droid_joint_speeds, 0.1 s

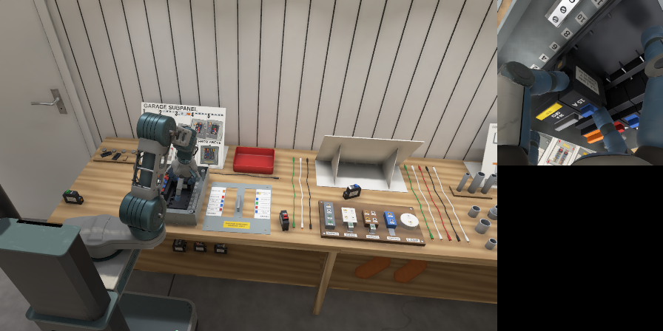R joints 82 -71 27 115 -17 28 -94, 485 -154 869, 19 22 -96, -5 98 21, 47, tips 0 -31 155, 97 0 156, 0 35 157, -98 0 156. Torso joints 594. Base. Camera -621 -589 1939, 76 9 -65, 13 -99 1

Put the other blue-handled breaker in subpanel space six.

[-0.01, -0.02, -0.07, 0.02, 0.02, 0.06, 0.06, 0.80, 0.000, 0.000, 0.000, 0.000, 0.000, 0.000, 0.000, 0.000, 0.000, 0.000, 0.000, 0.000, 0.000, 0.000, 0.000, 0.00]
